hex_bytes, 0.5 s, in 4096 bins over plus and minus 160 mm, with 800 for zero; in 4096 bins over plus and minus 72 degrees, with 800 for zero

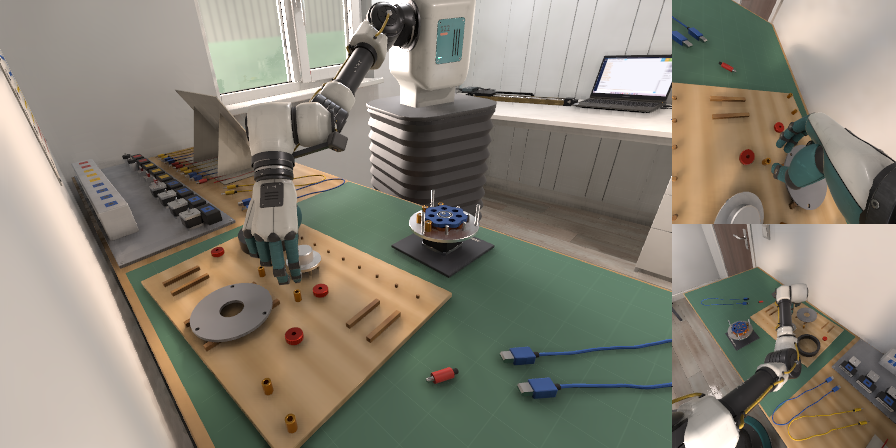R -97 312 439, 0 100 1, 0 1 -100, 23, tips 15 28 124, 23 66 125, 6 66 125, -10 40 66, -21 39 59. Base. Camera 387, -4 48 88, 100 9 0

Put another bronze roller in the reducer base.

8027FB9BB800800800C24800800800800800800800800800800800800800800800800800800
